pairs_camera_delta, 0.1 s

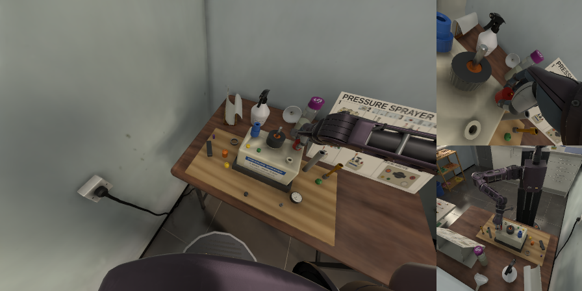R 290 -8 537, 0 59 81, 34 -76 56, 22, tips 16 22 104, 20 57 105, 1 55 105, -8 34 48, -18 34 44. Base. Camera 615, 0 -60 -80

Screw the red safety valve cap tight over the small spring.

position x=+1 y=+1 z=+1 rotation rx=-0.5 ry=+2.7 rz=+3.3 grip=-15 thumb thumb_x=+2 thumb_y=+38 thumb_z=-20 index index_x=-3 index_y=-20 index_z=-8 middle middle_x=+3 middle_y=-18 middle_z=-9 ring ring_x=+0 ring_y=+0 ring_z=-1 little little_x=+0 little_y=+0 little_z=+0
